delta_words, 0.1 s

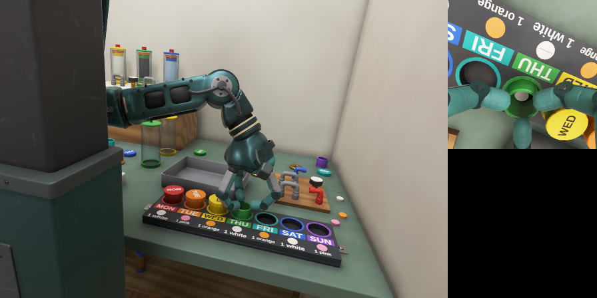R 65 281 481, 0 100 0, -94 0 33, 26, tips 0 -22 136, 18 10 136, -18 11 136. Base. Camera 317, 3 31 95, 100 -9 0

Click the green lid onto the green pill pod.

R up 5 away 3 open 1t500501500i500500500m500500500 B500500500
